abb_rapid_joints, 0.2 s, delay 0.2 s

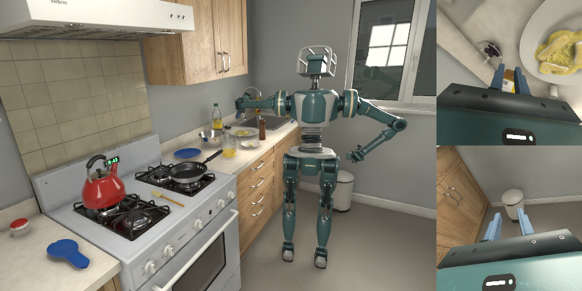R joints 22 66 -115 115 -65 -83 -45, 241 -304 796, 91 -2 -42, -4 -100 -2, 34. L joints 72 75 -69 76 -123 93 -57, 441 640 1040, -2 46 -89, -83 -50 -24, 21. Torso joints 462. Base. Camera -1736 34 1574, 88 33 -33, 33 -94 -6
T_ROB_R: MoveAbsJ [21.7,65.5,-115.3,115.1,-65.2,-82.6,-45.2], vmax, fine, tool0;
T_ROB_R: g_MoveTo 34.0;
T_ROB_L: MoveAbsJ [71.7,75.0,-68.6,75.8,-122.9,93.3,-57.5], vmax, fine, tool0;
T_ROB_L: g_MoveTo 21.4;
Set_torso [462.3];
Set_base [0.0,0.0,0.0];

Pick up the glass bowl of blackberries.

T_ROB_R: MoveAbsJ [21.7,65.5,-115.3,115.1,-65.2,-82.6,-45.1], vmax, fine, tool0;
T_ROB_L: MoveAbsJ [66.7,72.9,-71.6,68.9,-130.0,82.8,-54.8], vmax, fine, tool0;
